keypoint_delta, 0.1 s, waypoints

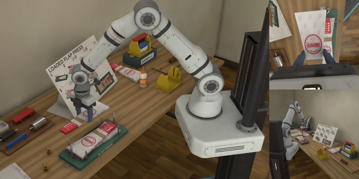R -222 1008 1254, 0 100 0, 78 0 -62, 61. Base. Camera 1943, 0 57 82, 100 0 0

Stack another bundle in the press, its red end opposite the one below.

R543541465503500498496500503
